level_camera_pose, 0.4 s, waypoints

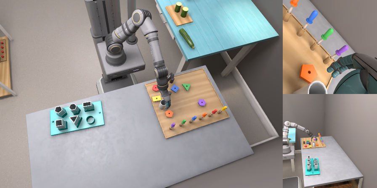R 192 1055 430, 0 100 0, 32 0 -95, 66, tips 12 0 105, 20 79 105, 5 78 105. Base. Camera 1988, 4 91 41, 100 -4 0
R548764358500600500532500405066t500500500i500500500m500500500 B500500500

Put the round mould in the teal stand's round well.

R548764357500600500532500405067 B500499500
